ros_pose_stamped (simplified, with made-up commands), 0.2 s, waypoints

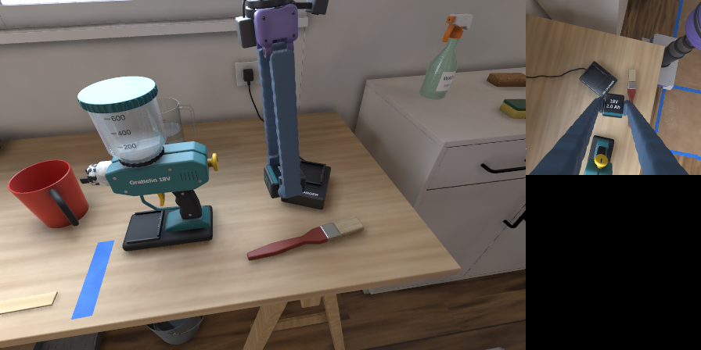R 533 -457 139, -9 0 -100, -11 99 1, 65. Camera 633 -23 500, -10 -76 -64, -99 15 -2
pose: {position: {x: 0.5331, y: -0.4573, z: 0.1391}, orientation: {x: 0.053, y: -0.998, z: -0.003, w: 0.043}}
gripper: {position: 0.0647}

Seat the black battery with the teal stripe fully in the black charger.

pose: {position: {x: 0.5027, y: -0.4951, z: 0.1366}, orientation: {x: 0.208, y: -0.977, z: 0.008, w: 0.044}}
gripper: {position: 0.0553}
